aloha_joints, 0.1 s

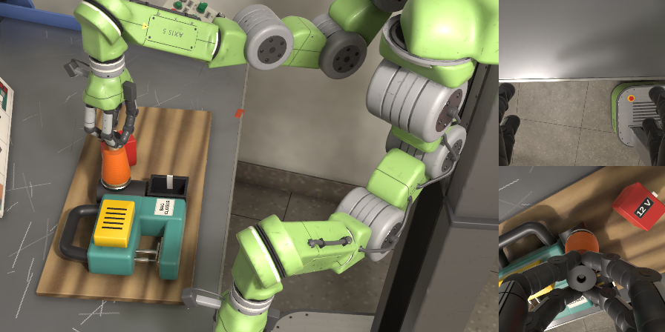R joints -27 33 62 20 115 154 -104, 572 50 176, 0 0 -100, -41 -91 0, 0, tips 19 -7 145, 18 7 145, -18 7 145, -18 -7 145. L joints 50 -32 78 80 118 162 148, 340 449 87, 20 0 -98, -8 -100 -1, 126, tips 18 74 147, 18 -74 147, -18 -74 147, -18 74 147. Torso joints 735. Base. Camera 339 1061 1008, -2 -75 -66, -100 -3 6
[0.880, -0.563, 1.358, 1.393, 2.055, 2.827, 2.580, 1.00, 0.018, 0.074, 0.147, 0.018, -0.074, 0.147, -0.018, -0.074, 0.147, -0.018, 0.074, 0.147, -0.468, 0.579, 1.086, 0.343, 2.006, 2.680, -1.813, 0.00, 0.019, -0.007, 0.145, 0.018, 0.007, 0.145, -0.018, 0.007, 0.145, -0.018, -0.007, 0.145, 0.735, 0.000, 0.000, 0.000]

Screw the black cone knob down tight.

[0.878, -0.560, 1.351, 1.397, 2.057, 2.824, 2.584, 1.00, 0.018, 0.074, 0.147, 0.018, -0.074, 0.147, -0.018, -0.074, 0.147, -0.018, 0.074, 0.147, -0.466, 0.589, 1.068, 0.349, 2.003, 2.684, -1.278, 0.00, 0.018, -0.008, 0.145, 0.018, 0.008, 0.145, -0.018, 0.006, 0.144, -0.018, -0.007, 0.145, 0.736, 0.000, 0.000, 0.000]
